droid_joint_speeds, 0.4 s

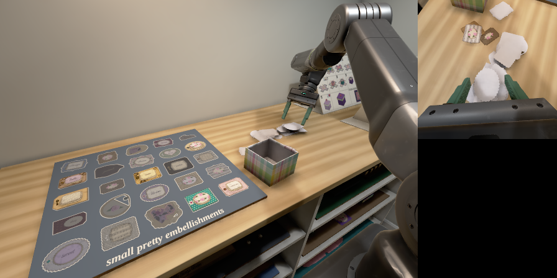R joints 35 73 29 21 104 -150, 592 -354 59, -16 53 -83, 91 40 9, 70. Torso joints 461. Base. Camera 84 320 403, 77 -41 -49, -48 -88 -1

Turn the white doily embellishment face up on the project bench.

[-0.01, 0.06, 0.00, -0.02, -0.06, -0.01, 0.36, 0.000, 0.000, 0.000, 0.000]
